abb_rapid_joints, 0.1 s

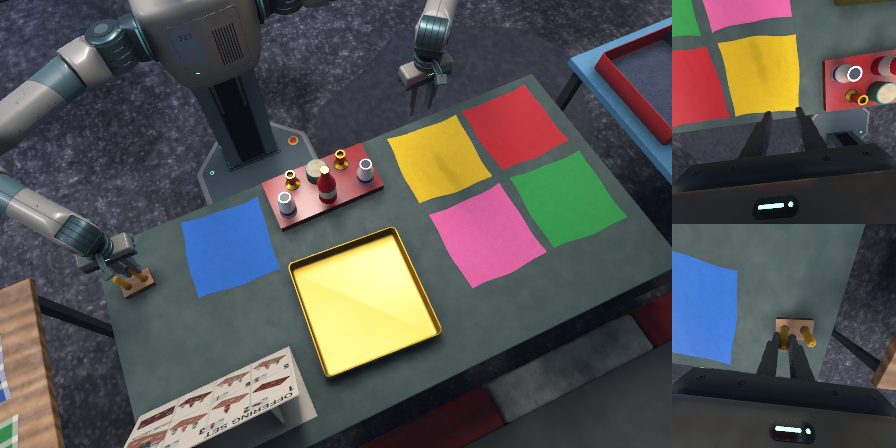R joints 98 67 -104 106 -89 82 -141, 549 -438 103, 0 0 -100, 0 -100 0, 17. L joints 86 75 -70 115 96 -105 41, 485 458 227, 1 0 -100, 0 -100 0, 44. Torso joints 675. Base. Camera 1146 -39 1274, -38 13 -92, 41 91 -4
T_ROB_R: MoveAbsJ [97.5,67.2,-104.2,106.3,-89.1,82.1,-141.1], vmax, fine, tool0;
T_ROB_R: g_MoveTo 17.0;
T_ROB_L: MoveAbsJ [86.4,74.8,-69.6,114.9,95.9,-105.2,40.7], vmax, fine, tool0;
T_ROB_L: g_MoveTo 43.8;
Set_torso [675.1];
Set_base [0.0,0.0,0.0];

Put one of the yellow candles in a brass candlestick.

T_ROB_R: MoveAbsJ [101.5,67.3,-101.5,106.6,-85.9,87.8,-141.0], vmax, fine, tool0;
T_ROB_R: g_MoveTo 13.4;
